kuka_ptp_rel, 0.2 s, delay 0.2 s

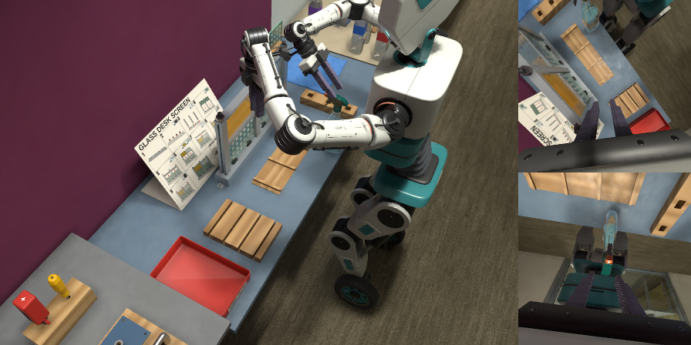R joints 94 16 -88 87 -46 105 -102, 294 -29 1020, -67 0 -74, 0 -100 0, 50. L joints 121 53 -95 95 111 -108 -75, 439 290 1120, 0 0 -100, -87 50 0, 26. Torso joints 351. Base. Camera -97 1227 2108, 32 -56 -77, -87 -49 -1

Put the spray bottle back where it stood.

R: PTP_REL {A1 -0.40, A2 0.35, A3 -0.15, A4 0.95, A5 -0.30, A6 -0.61, A7 0.24}
